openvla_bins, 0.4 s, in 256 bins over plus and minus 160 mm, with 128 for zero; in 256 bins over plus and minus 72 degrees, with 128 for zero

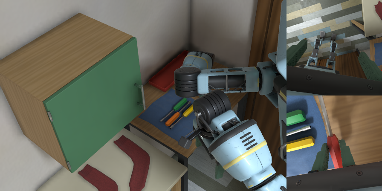R 288 -8 1725, 9 71 70, 70 -54 46, 24. L 186 177 1028, 9 72 69, -34 -63 70, 110. Base. Camera 1266, -8 -72 -69

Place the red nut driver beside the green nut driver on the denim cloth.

75 134 113 133 166 166 34 128 128 128 128 128 128 255 128 128 128
